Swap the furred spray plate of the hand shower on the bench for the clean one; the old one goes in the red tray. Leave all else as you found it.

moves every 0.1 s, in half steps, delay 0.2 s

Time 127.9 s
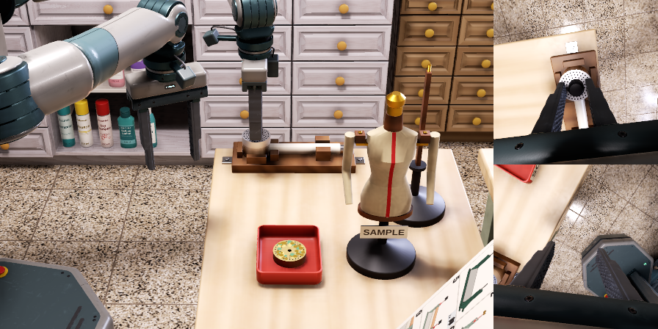C534 R465700550500600500406500466070e417628480 L503716600500600500493500600033e474646680

L499498501500384500500
L499498501500428500500
hold
hold
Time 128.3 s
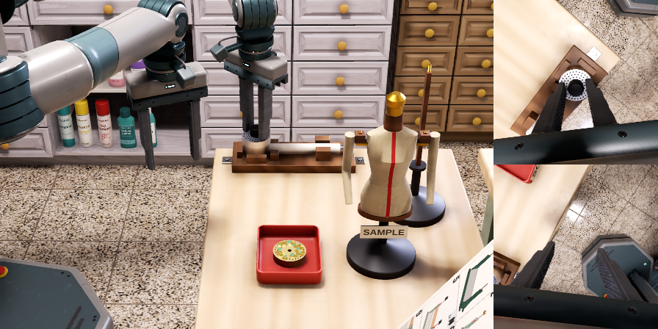C534 R465700550500600500406500466070e417628480 L503716600500600500424500565033e473644680

L497498500499500499467
hold
hold
L497498500500500500500
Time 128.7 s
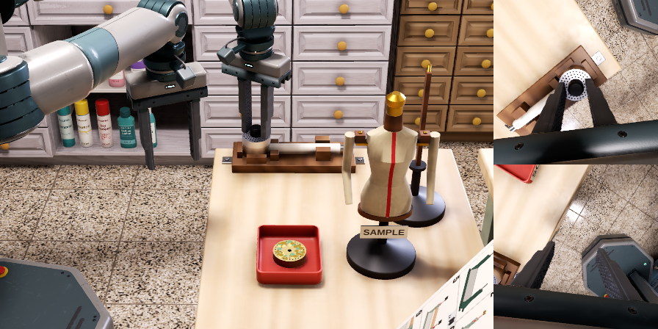C534 R465700550500600500406500466070e417628480 L503716600500600500416500554025e473644680

L497498500500524500500
L497498500500568500500
L497498500500610500500e501508496
L497498500500632500500
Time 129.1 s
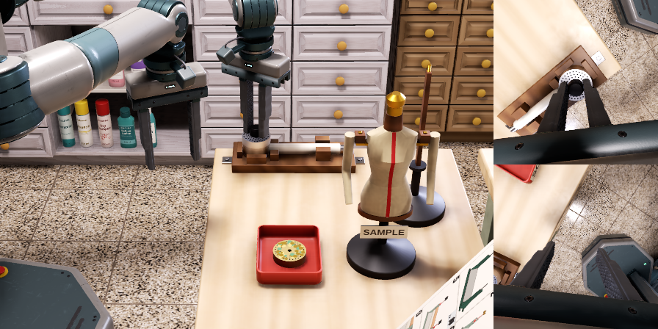C534 R465700550500600500406500466070e417628480 L503716600500600500417500556025e473644680

L497498500500638500500
L497498500500640500500
L497498500500640500500e501508496
L497498500500640500500
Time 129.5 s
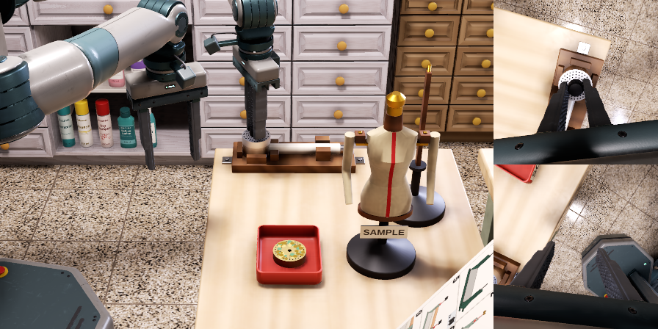C534 R465700550500600500406500466070e417628480 L503716600500600500473500596025e473645680

L497498500500640500500
L497498500500640500500
L497498500500640500500e501508496
L497498500500640500500
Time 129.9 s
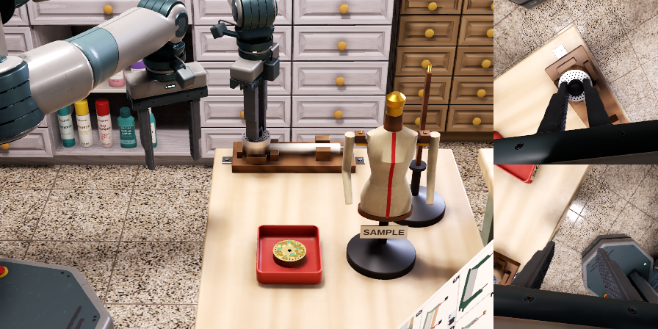C534 R465700550500600500406500466070e417628480 L503716600500600500553500585025e474647680

L497498500500640500500
L497498500500640500500
L497498500500640500500e501508496
L497498500500640500500
